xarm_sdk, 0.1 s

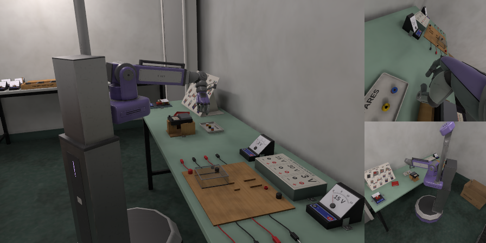R 462 -207 113, 0 1 -100, -64 -76 -1, 7, tips 18 29 104, 18 67 105, 7 36 87, -9 31 79, -18 32 70. Base. Camera -777 -1274 606, 67 68 -31, 71 -71 -4
arm.set_servo_cartesian([461.8, -207.2, 113.0, -179.3, 0.2, -40.1])
arm.set_gripper_position(62)
arm.move_thumb(17.8, 29.4, 103.7)
arm.move_index(17.9, 66.5, 105.2)
arm.move_middle(6.6, 35.9, 87.1)
arm.move_ring(-8.5, 31.2, 78.7)
arm.move_little(-17.8, 31.9, 70.5)
base.move(0.0, 0.0, 0.0)

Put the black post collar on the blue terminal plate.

arm.set_servo_cartesian([428.5, -268.0, 112.6, -180.0, 0.0, -46.9])
arm.set_gripper_position(59)
arm.move_thumb(17.6, 28.7, 104.0)
arm.move_index(17.8, 66.7, 105.3)
arm.move_middle(6.1, 36.0, 86.9)
arm.move_ring(-8.4, 31.3, 78.3)
arm.move_little(-18.0, 32.5, 70.5)
